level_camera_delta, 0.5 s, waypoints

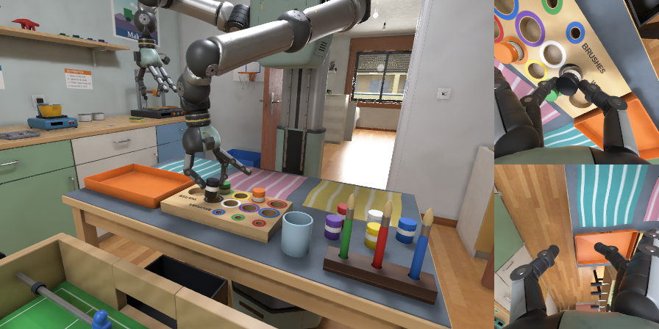R -356 27 1001, 0 100 -1, 88 -1 -47, 56, tips 0 -38 145, 23 99 132, 0 36 147, -23 99 132. L -96 237 626, 11 99 0, -94 11 -32, 29, tips 0 12 144, 23 -106 126, 0 -35 150, -23 -106 126. Base. Camera 318, 1 29 96, 100 -2 0

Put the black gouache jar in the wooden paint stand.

R501499500500500500501t500499500i500504496m500500500r500504496 L501509510507501483485t500491496i500499499m500513498r500499499 B500500500
